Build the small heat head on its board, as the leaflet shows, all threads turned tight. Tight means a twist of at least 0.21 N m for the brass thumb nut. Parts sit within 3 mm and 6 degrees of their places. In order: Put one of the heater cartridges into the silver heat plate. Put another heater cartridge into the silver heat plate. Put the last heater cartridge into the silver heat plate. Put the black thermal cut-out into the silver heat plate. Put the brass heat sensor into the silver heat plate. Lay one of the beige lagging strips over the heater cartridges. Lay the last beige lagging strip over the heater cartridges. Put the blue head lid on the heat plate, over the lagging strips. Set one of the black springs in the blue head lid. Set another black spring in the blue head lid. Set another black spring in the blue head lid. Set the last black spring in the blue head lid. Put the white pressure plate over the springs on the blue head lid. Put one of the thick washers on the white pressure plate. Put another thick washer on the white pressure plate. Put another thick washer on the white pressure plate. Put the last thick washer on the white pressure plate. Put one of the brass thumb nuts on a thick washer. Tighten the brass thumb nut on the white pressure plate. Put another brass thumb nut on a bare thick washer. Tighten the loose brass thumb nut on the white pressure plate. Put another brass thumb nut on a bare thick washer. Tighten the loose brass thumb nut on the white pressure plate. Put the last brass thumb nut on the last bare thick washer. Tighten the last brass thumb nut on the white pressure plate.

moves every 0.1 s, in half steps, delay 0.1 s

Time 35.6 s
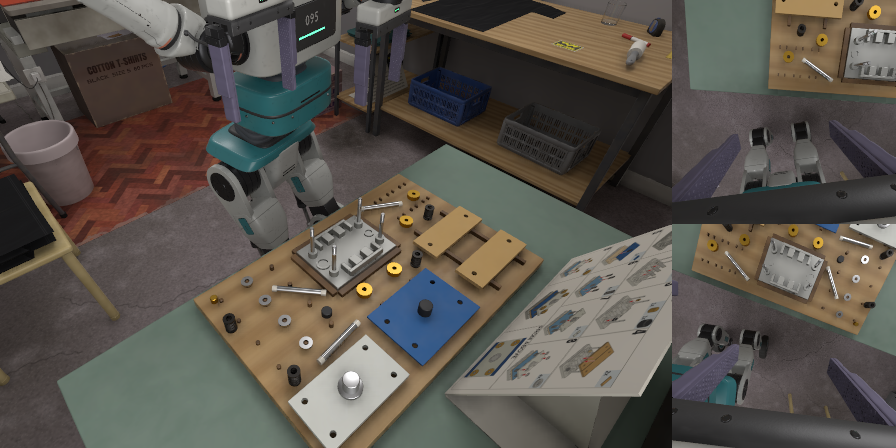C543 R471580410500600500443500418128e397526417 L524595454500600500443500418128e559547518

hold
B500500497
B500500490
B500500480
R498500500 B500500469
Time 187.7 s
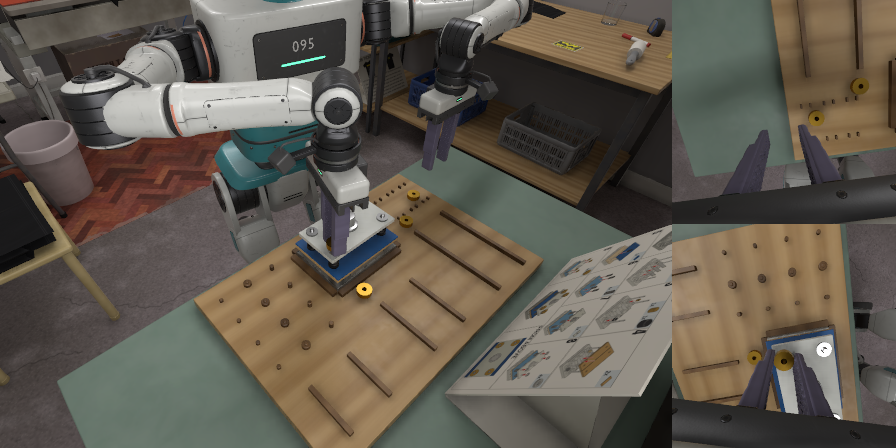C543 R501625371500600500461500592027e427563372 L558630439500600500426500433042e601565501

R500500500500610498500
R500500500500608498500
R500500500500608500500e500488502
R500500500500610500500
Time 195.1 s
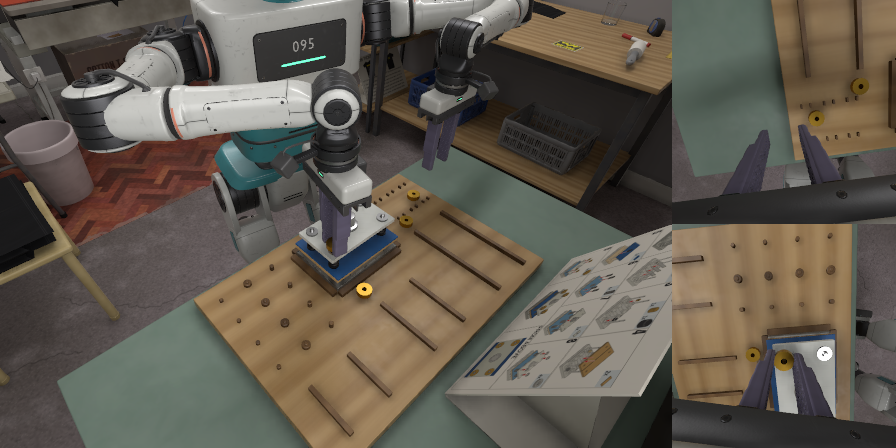C543 R501626371500600500452500587026e426564372 L558630439500600500426500433042e601565501

R498500500502610500500
R498500500502610500500
R498500500500608500500
R500500500500608500500
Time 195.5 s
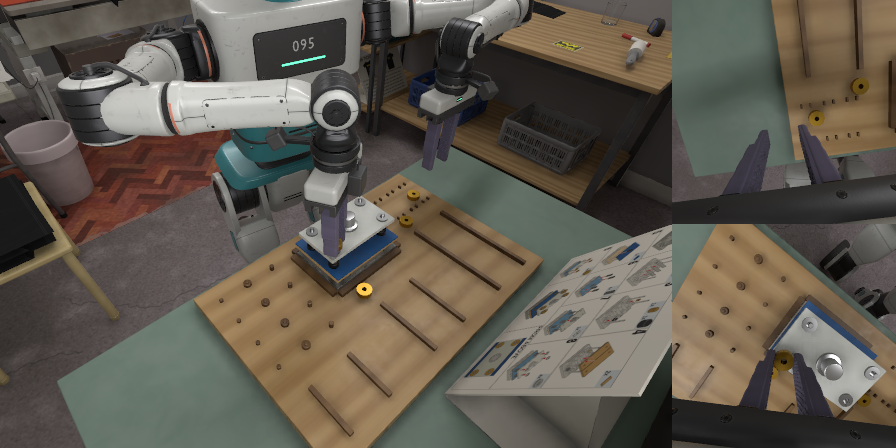C543 R501626371500600500532500595026e426562372 L558630439500600500426500433042e601565501

R500500500500610500500
R500500500500610500500e500482504
R500500500502608500500
R500500500502608500500
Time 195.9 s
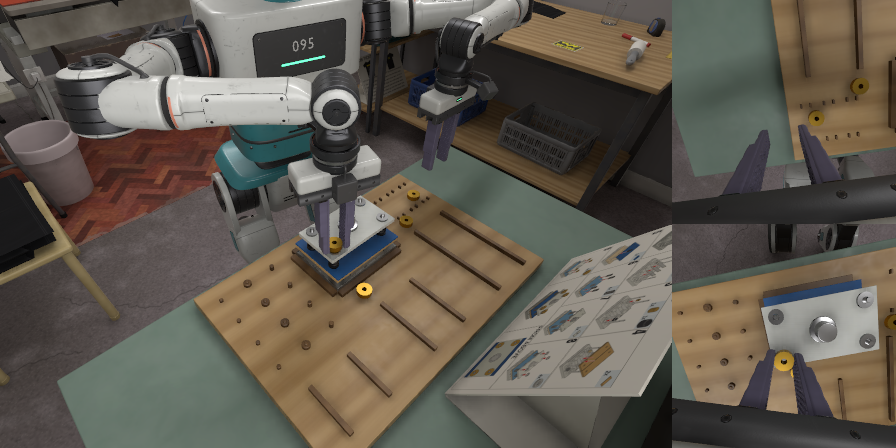C543 R501626371500600500595500530026e426560373 L558630439500600500426500433042e601565501

R500500500500610500500
R500500500500610500500
R500500500500608500500
R500500500500608500500
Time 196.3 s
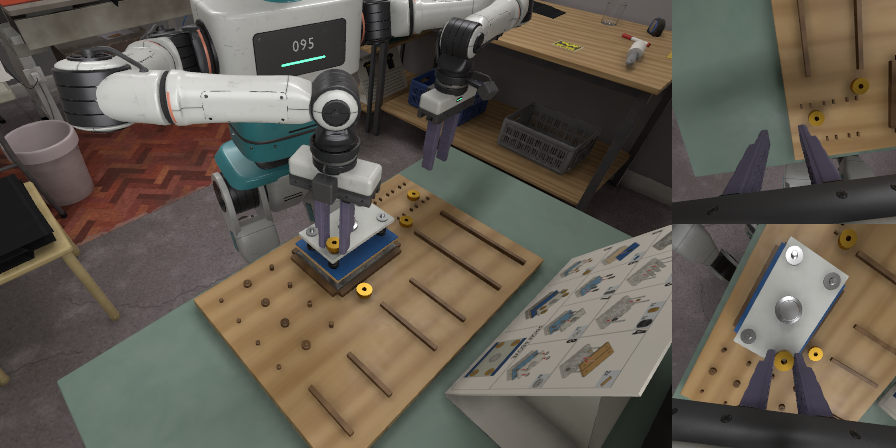C543 R501626371500600500586500449026e426558373 L558630439500600500426500433042e601565501

R500500500500610500500
R500500500500602500500e503484504
R500500500500562500500
hold
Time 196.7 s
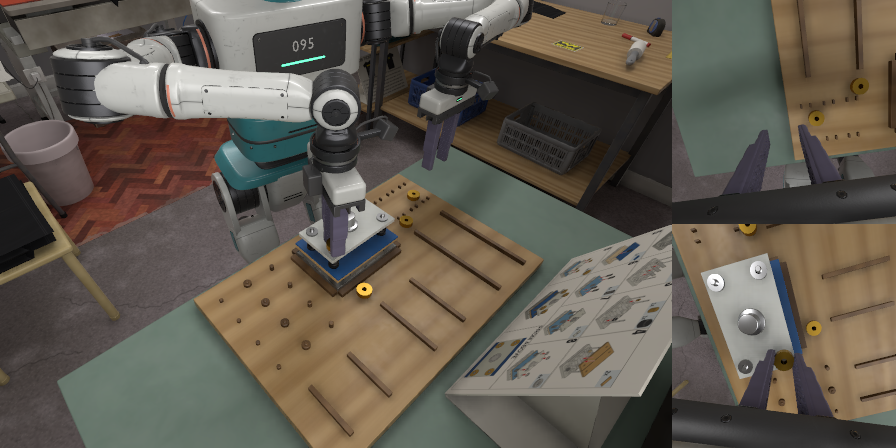C543 R501626371500600500532500405026e426555374 L558630439500600500426500433042e601565501

R500500500500504500500
hold
hold
R500500500502498500510
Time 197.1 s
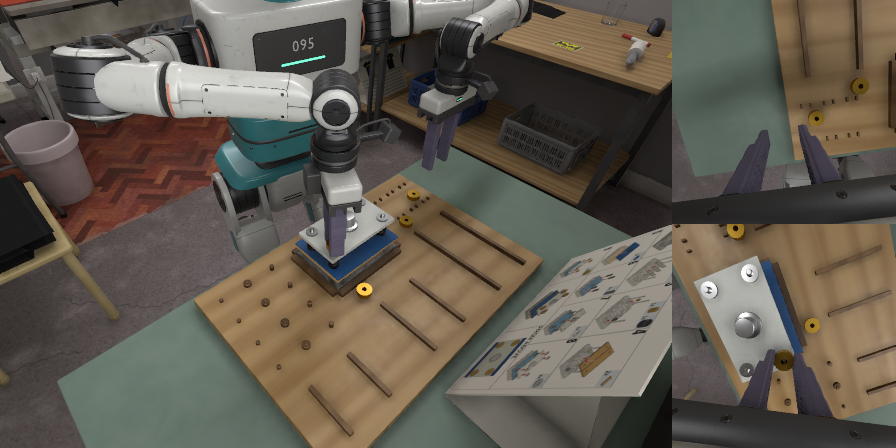C543 R501626371500600500523500403026e426555374 L558630439500600500426500433042e601565501

R500500500502498500507
R500500500500500500500
hold
R500500500500492500500
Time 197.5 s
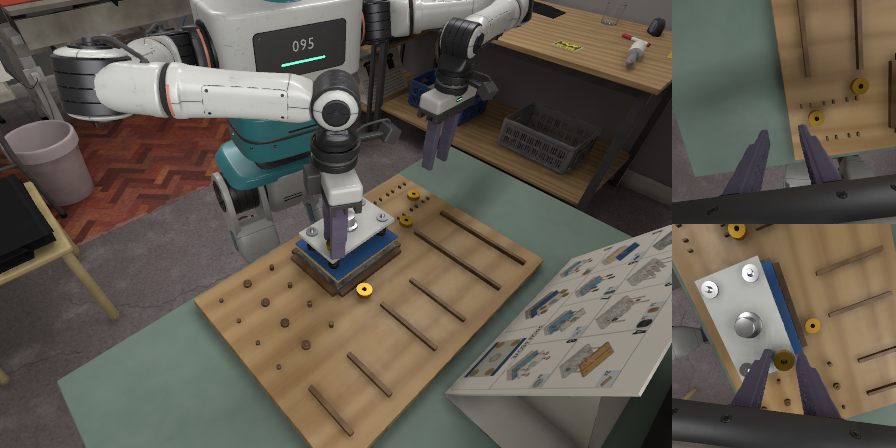C543 R501626371500600500524500403036e426555374 L558630439500600500426500433042e601565501

R500500500500454500500
R500500500500414500500
R500500500500394500500
R500500500500390500500
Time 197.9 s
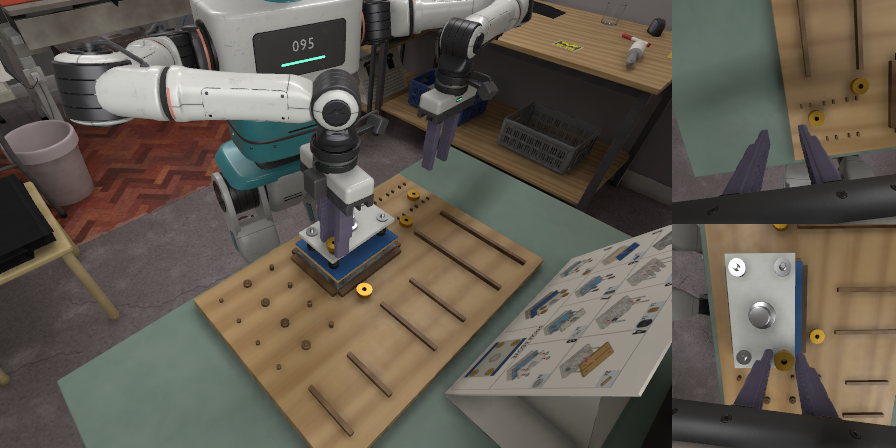C543 R501626371500600500563500423033e426556374 L558630439500600500426500433042e601565501

R500500500500392500500
R500500500498392500500e500508498
R500500500498390500500
R500500500500390500500
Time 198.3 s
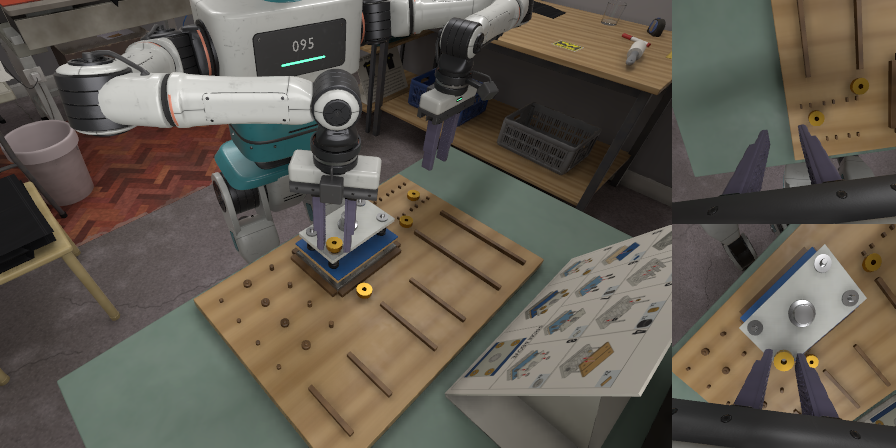C543 R501626371500600500600500495033e426559373 L558630439500600500426500433042e601565501

R500500500500392500500
R500500498500392500500
R500500500500392500500e498502500
R500500500500392500500
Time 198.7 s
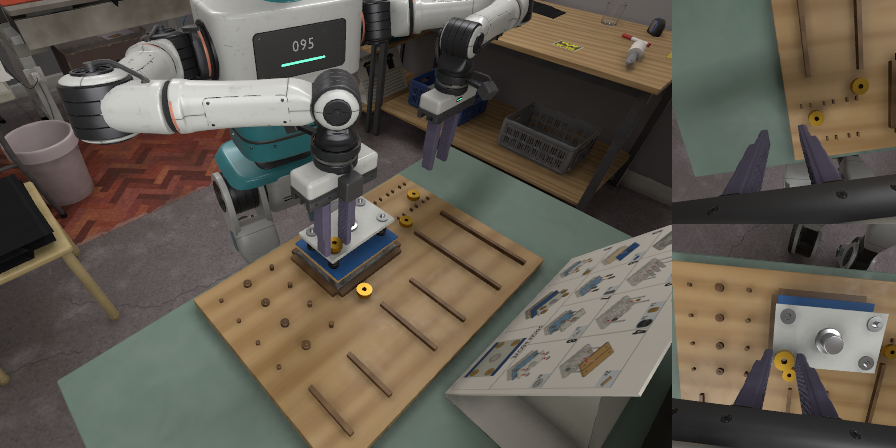C543 R501626371500600500571500571033e426561372 L558630439500600500426500433042e601565501

R500500500500390500500
R500500500500390500500
R500500500500392500500
R500500500500392500500
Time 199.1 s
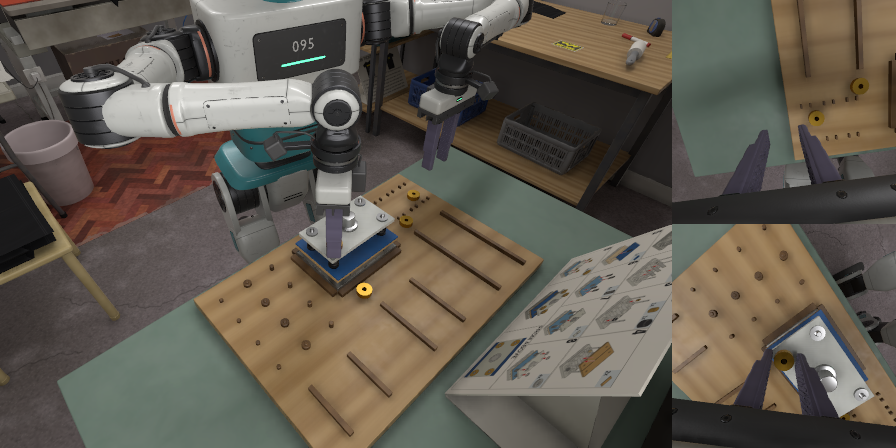C543 R501625371500600500495500600033e426563372 L558630439500600500426500433042e601565501

R500502500500390500500
R500500500500390500500
R500500500500392500500e500500500
R500500500500392500500
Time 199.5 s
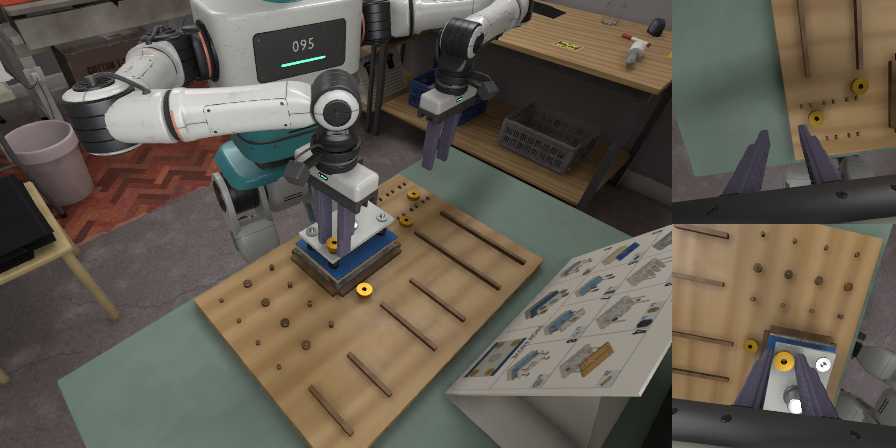C543 R501626371500600500422500563033e426565372 L558630439500600500426500433042e601565501

R500500500500392500500
R500500500500392500500
R500500500500390500500
R500500500498390500500
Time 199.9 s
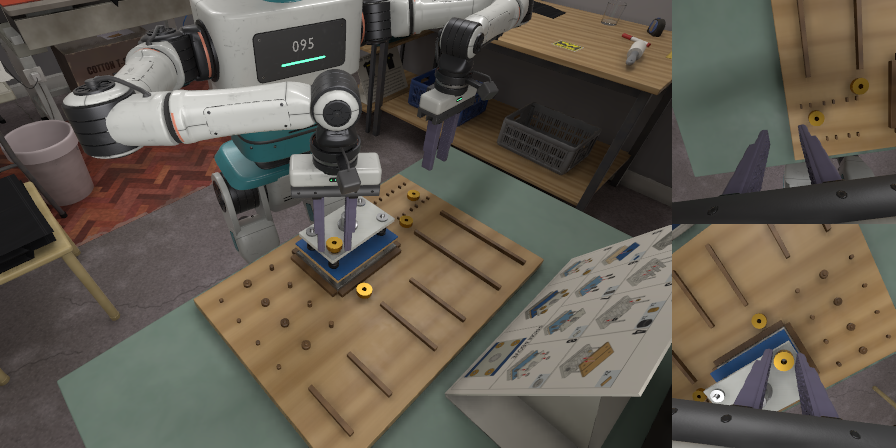C543 R501626371500600500400500495033e427566372 L558630439500600500426500433042e601565501

R500500500498392500500
R500500500500392500500
R500500500500390502500
R500500500500398502500e504498500
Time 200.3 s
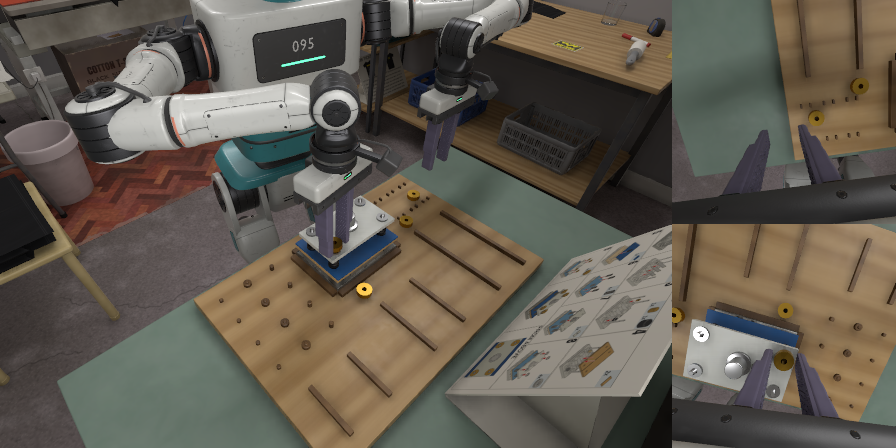C543 R501626371500600500436500423033e427568371 L558630439500600500426500433042e601565501

R500500500500438500500
hold
R500500500500498500500
R500500500500500500489
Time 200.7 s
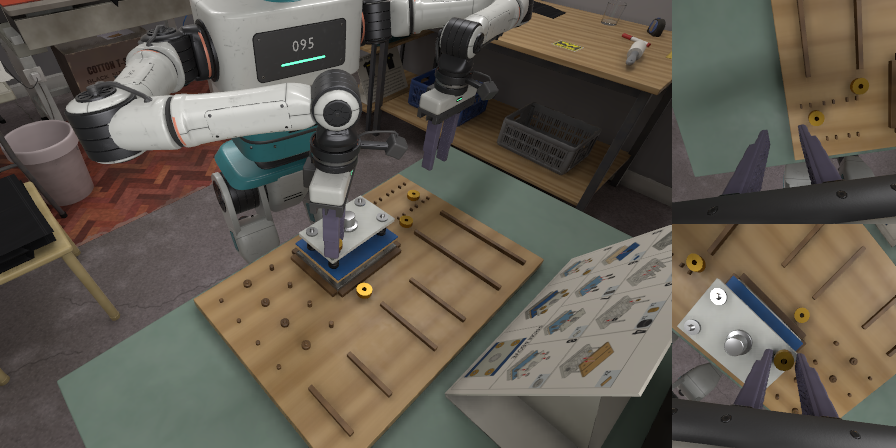C543 R501626371500600500480500402033e427568371 L558630439500600500426500433042e601565501

hold
hold
hold
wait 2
R500500500500508500494
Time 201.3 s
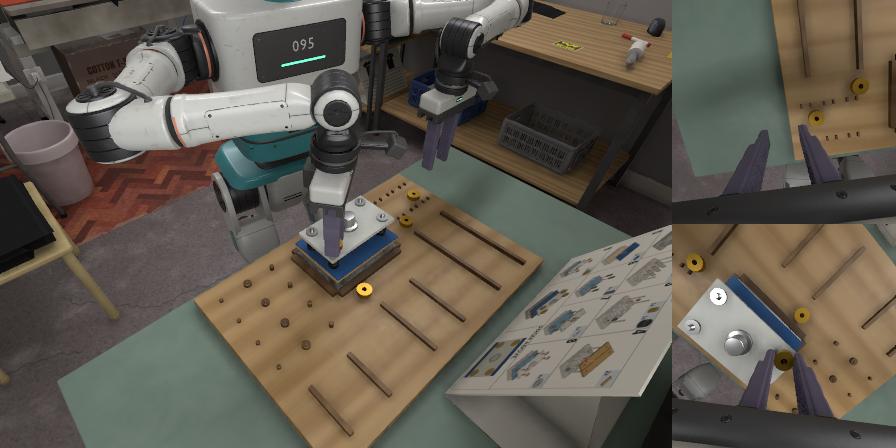C543 R501626371500600500480500402027e427568371 L558630439500600500426500433042e601565501

R500500500500546500500
R500500500500588500500
R500500500500606500500
R500500500500608500500
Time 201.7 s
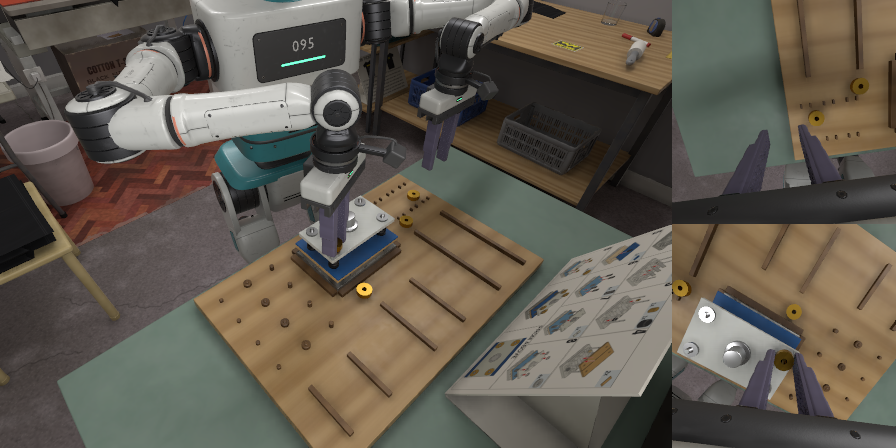C543 R501626371500600500457500410027e427568372 L558630439500600500426500433042e601565501

R500500500500608500500
R500500500500608500500e498488502
R500500500500608500500
R500500500500610500500
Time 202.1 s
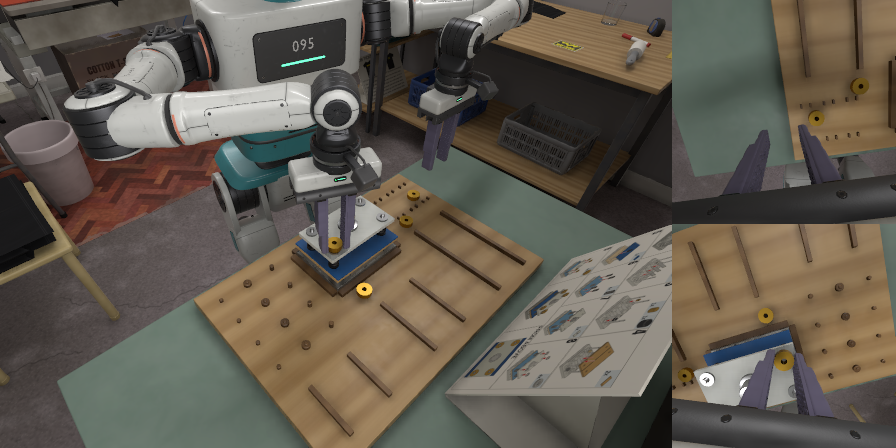C543 R501626371500600500402500481027e427566372 L558630439500600500426500433042e601565501

R500500500500610500500
R500500500500608500500
R500500500500608500500
R500500500500610500500e498488502
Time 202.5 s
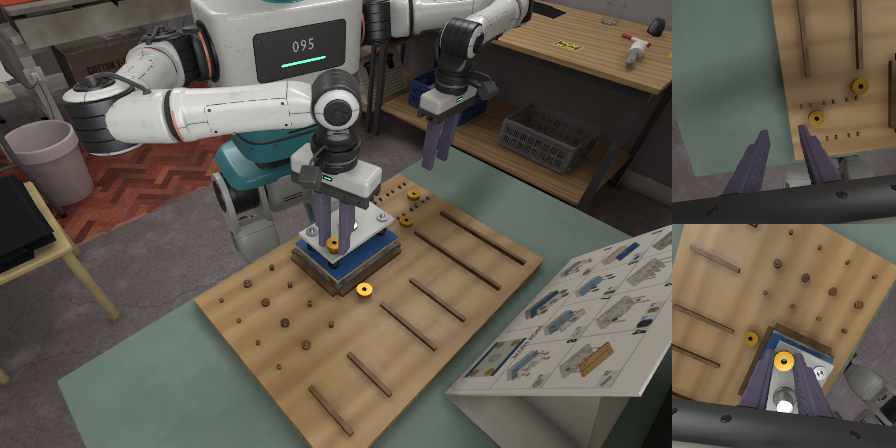C543 R501626371500600500420500560027e427565372 L558630439500600500426500433042e601565501

R500500500500610500500
R500500500500608500500
R500500500500608500500
R500500500500608498500
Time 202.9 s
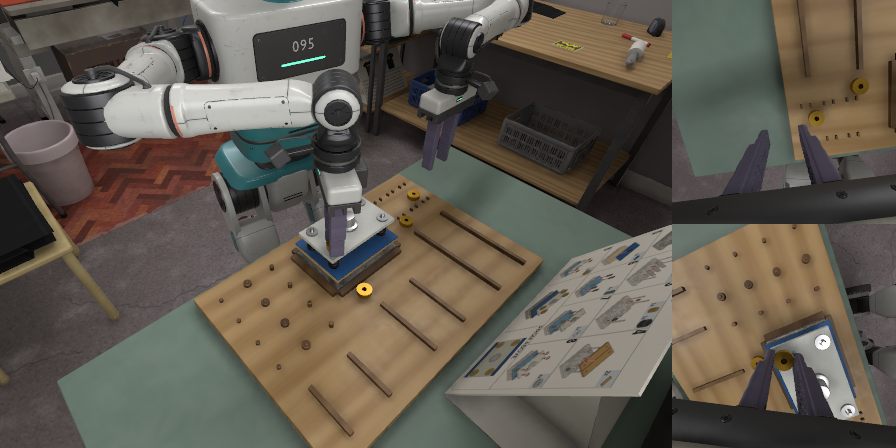C543 R501626371500600500490500600027e427563372 L558630439500600500426500433042e601565501

R500500500500610498500
R500500500500610500500e500488502
R500500500502608500500
R500500500502608500500
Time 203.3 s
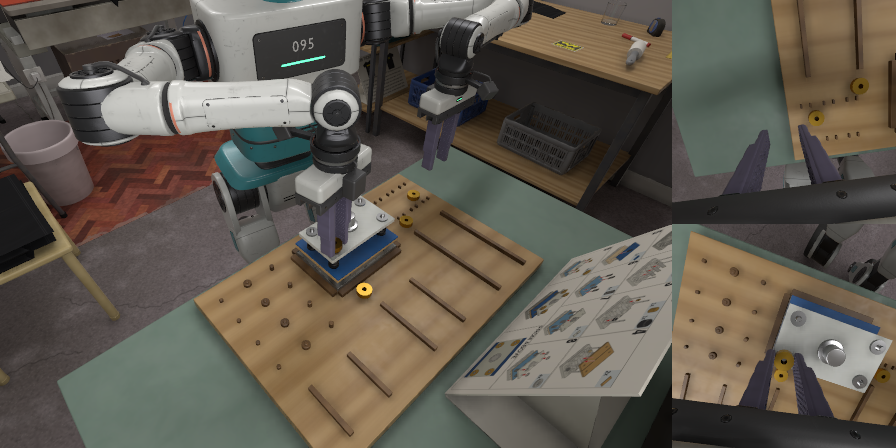C543 R501626371500600500567500574027e426562372 L558630439500600500426500433042e601565501

R500500500500610500500
R500500500500610500500e498484504
R500500500500608500500
R500500500500608500500
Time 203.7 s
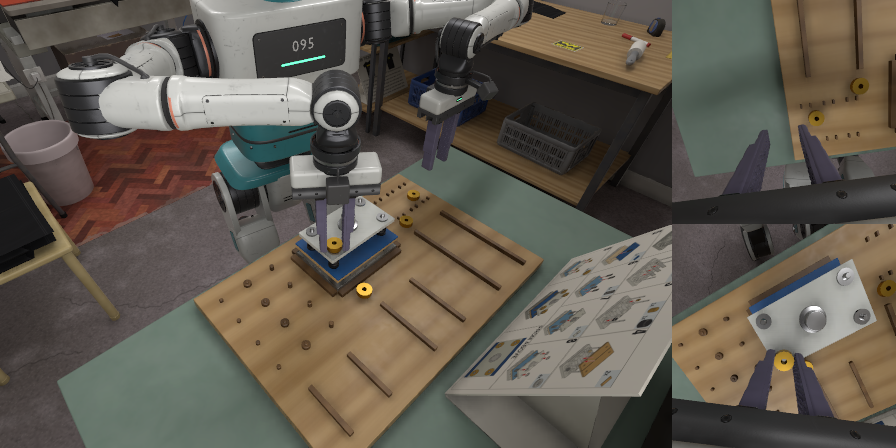C543 R501626371500600500600500500027e426559373 L558630439500600500426500433042e601565501

R500500500500608500500
R500500500500610500500
R500500500500610500500
R500500500500600500500
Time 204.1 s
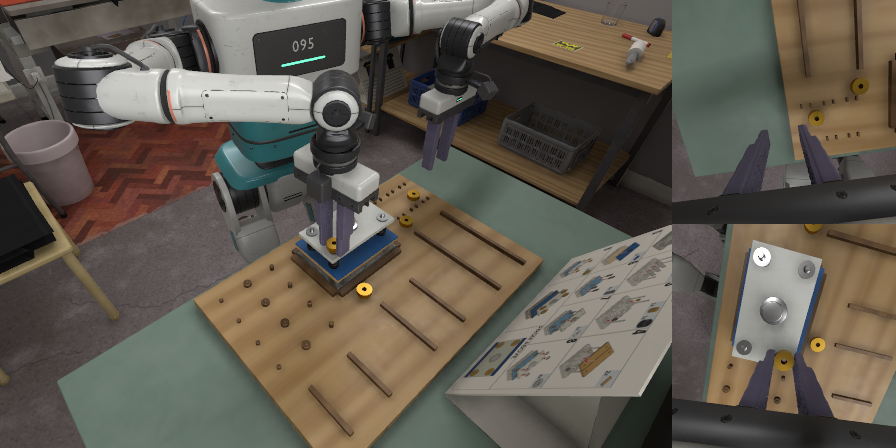C543 R501626371500600500567500426027e426557374 L558630439500600500426500433042e601565501

R500500500500562500500
R500500500500522500500
hold
hold
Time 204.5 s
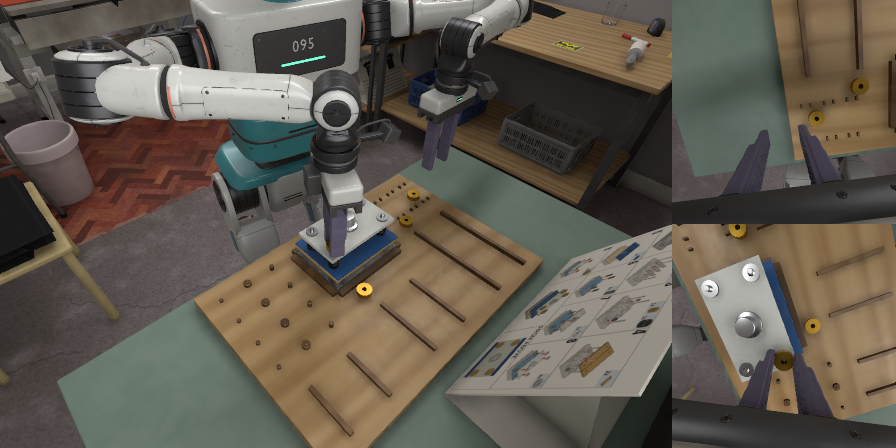C543 R501626371500600500524500403027e426556374 L558630439500600500426500433042e601565501

R500500500500500500510
R500500500500500500507
hold
hold
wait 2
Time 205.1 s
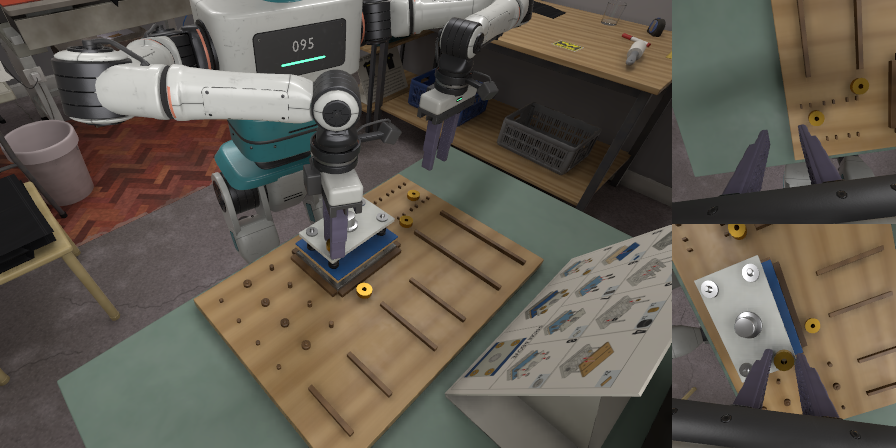C543 R501626371500600500524500403034e426556374 L558630439500600500426500433042e601565501

R500500500500492500500
R500500500500458500500
R500500500500424500500e500500500
R500500500500408500500
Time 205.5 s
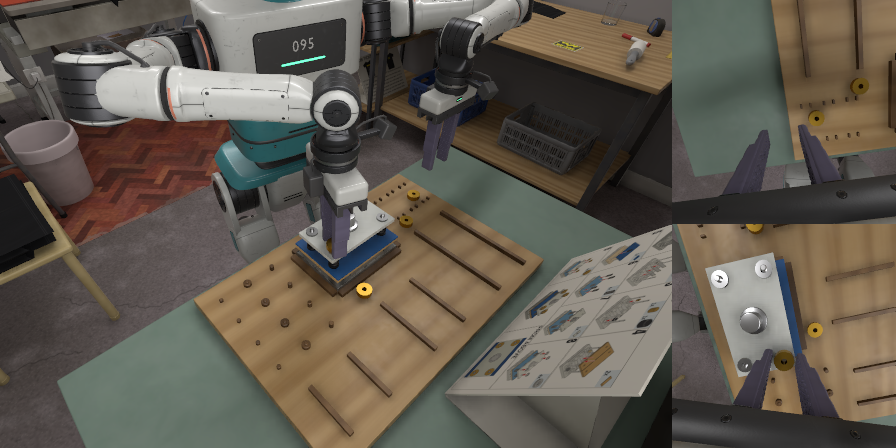C543 R501626371500600500537500407034e426556374 L558630439500600500426500433042e601565501

R500500500500406500500
R500500500500406500500
R500500500500404500500
R500500500500404500500
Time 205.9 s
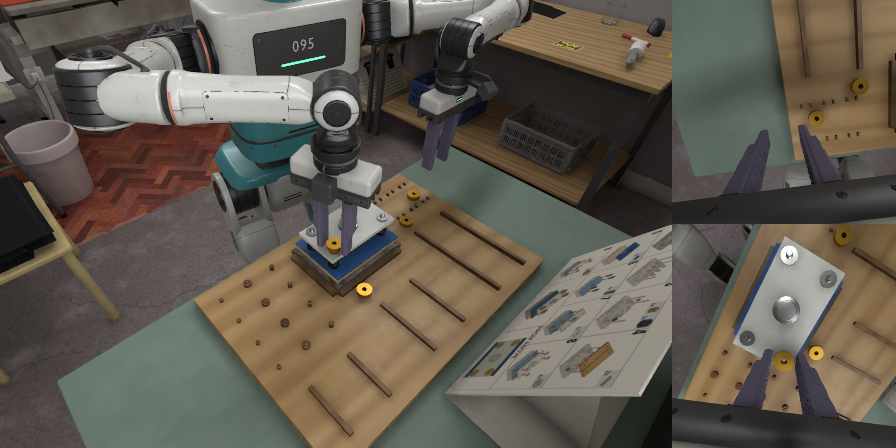C543 R501626371500600500593500463034e426558373 L558630439500600500426500433042e601565501

R500500500500406500500
R498500500500406500500
R500500500500404500500
R500500500498404500500
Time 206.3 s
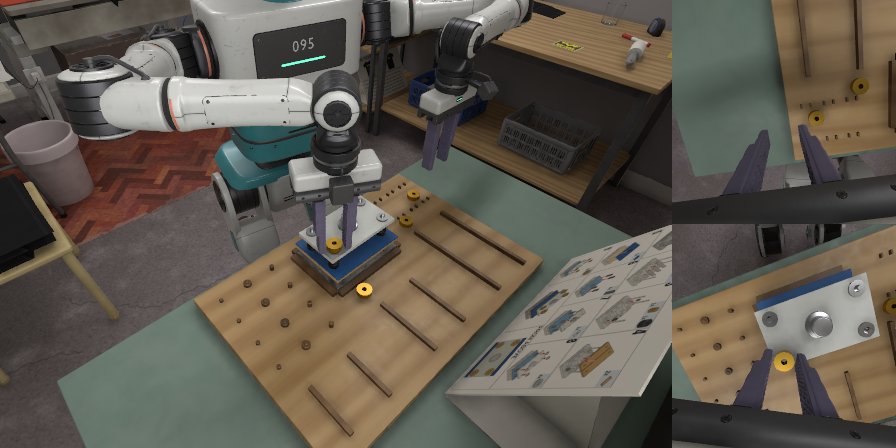C543 R501626371500600500597500525034e426560373 L558630439500600500426500433042e601565501

R500500500500404500500
R500500500500406500500e496502500
R500502500500406500500
R500500500500404500500
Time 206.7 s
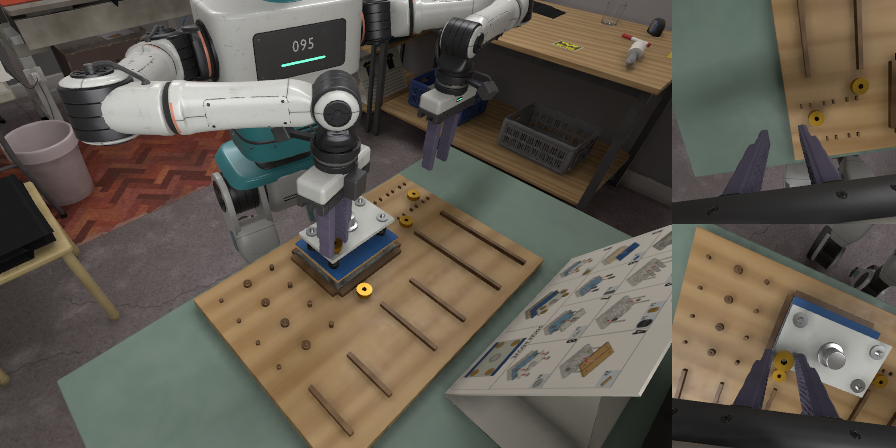C543 R501626371500600500547500588034e426562372 L558630439500600500426500433042e601565501

R500500500500412500500
R500500498500446500500
R500500500
R500500500500498500500
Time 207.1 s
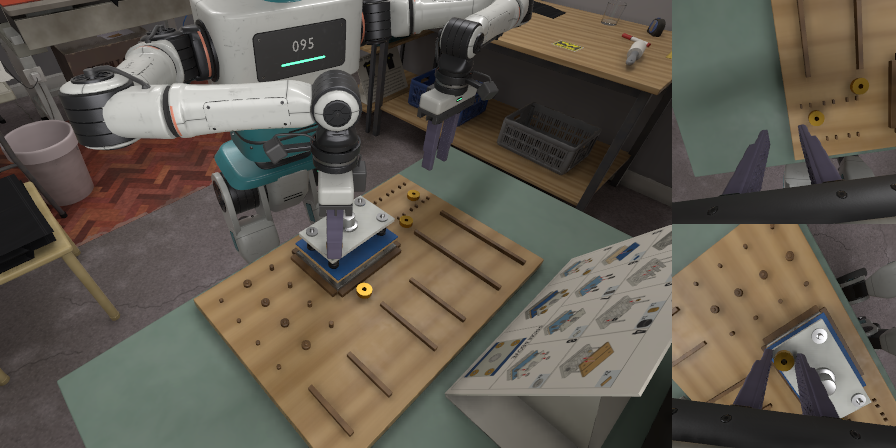C543 R501626371500600500497500600034e426563372 L558630439500600500426500433042e601565501

R500500500500500500484
hold
hold
hold
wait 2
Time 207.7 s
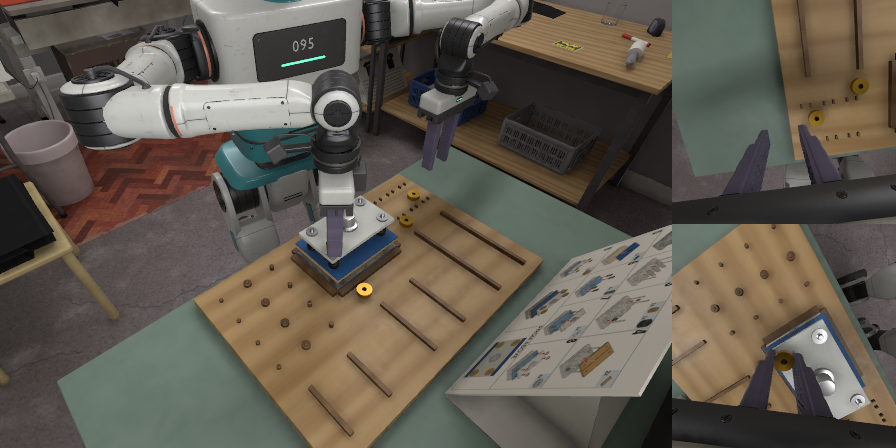C543 R501626371500600500497500600026e426563372 L558630439500600500426500433042e601565501

R500500500500506500500
R500500500500540500492
R500500500500576500500
R500500500500590500500
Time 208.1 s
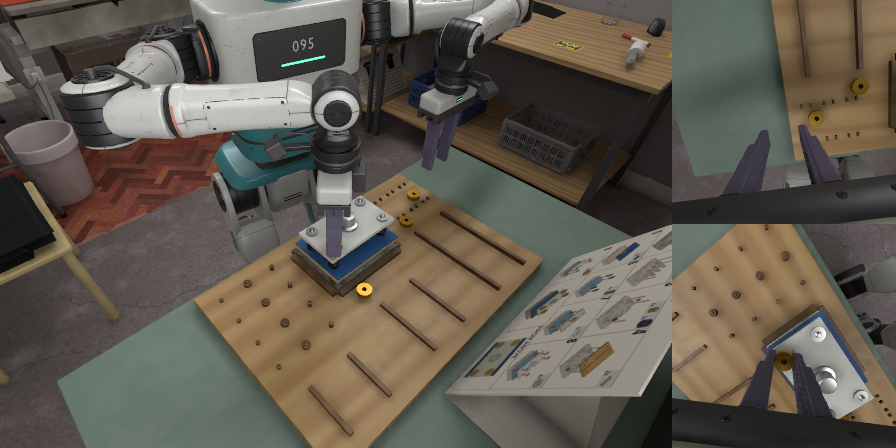C543 R501626371500600500510500599025e426563372 L558630439500600500426500433042e601565501

R500500500500592500500e498490502
R500500500500594500500
R500500500500594500500
R500500500500592500500
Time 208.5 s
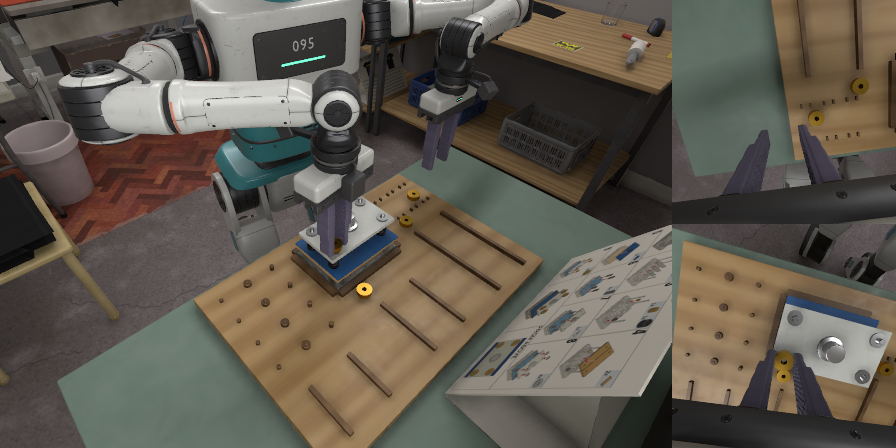C543 R501626371500600500572500569025e426562372 L558630439500600500426500433042e601565501

R500500500500592500500
R500500500500594500500e498484504
R500500500500594500500
R500500500500594500500
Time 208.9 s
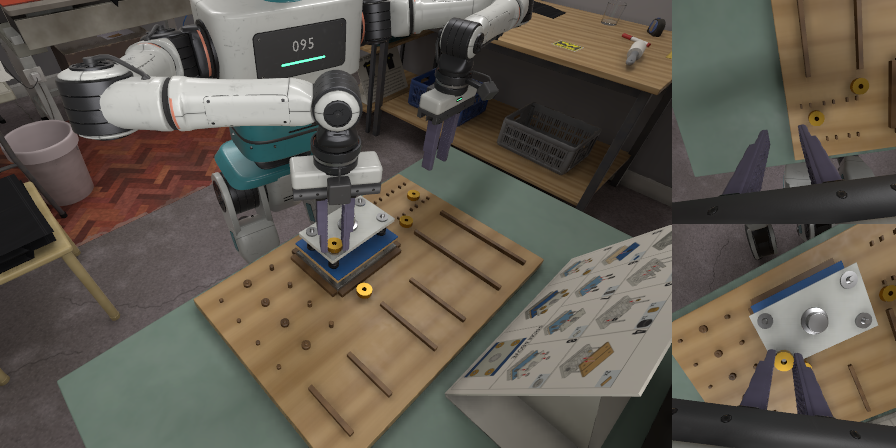C543 R501626371500600500599500514025e426559373 L558630439500600500426500433042e601565501

R500500500500592500500
R500500500500580500500
R500500500500568500500
R500500500500554500500
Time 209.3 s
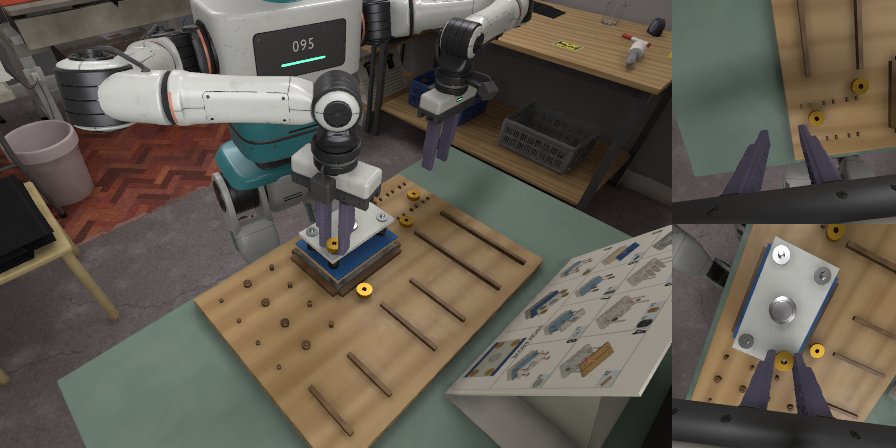C543 R501626371500600500582500442025e426558373 L558630439500600500426500433042e601565501

R500500500500540500500
R498500500500528500500
R498500500500520500500
hold
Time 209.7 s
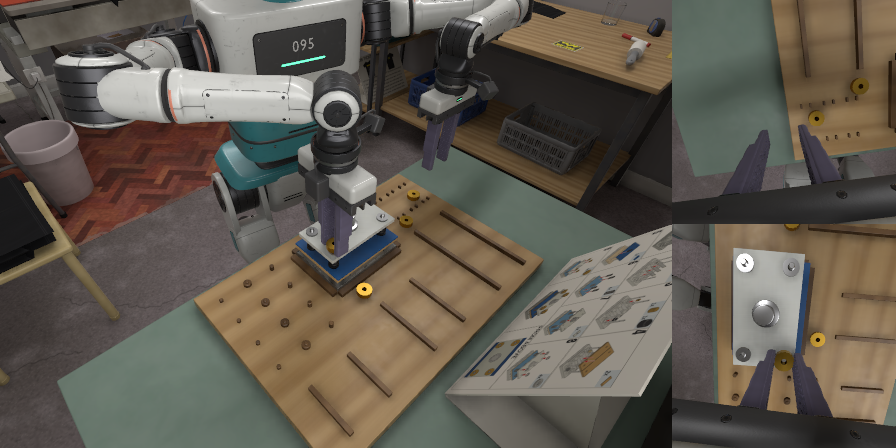C543 R501626371500600500561500421026e426557374 L558630439500600500426500433042e601565501

R500500500500506500500
hold
hold
R500500500500504500512
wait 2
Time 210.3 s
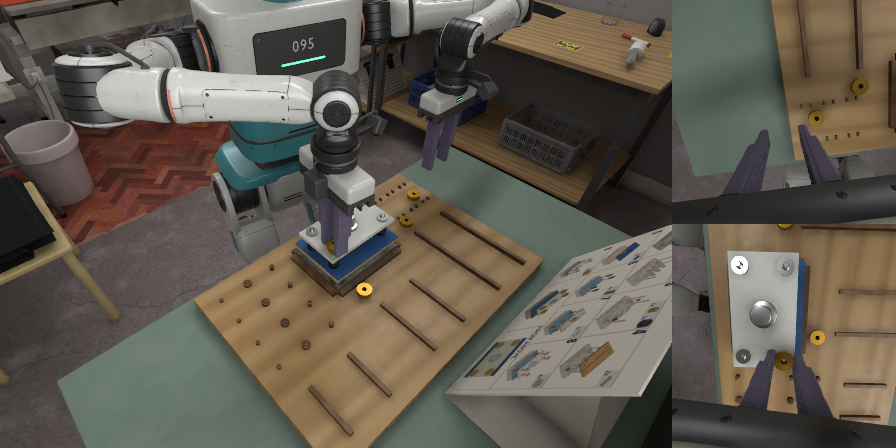C543 R501626371500600500558500418026e426557374 L558630439500600500426500433042e601565501

hold
hold
hold
R500492500
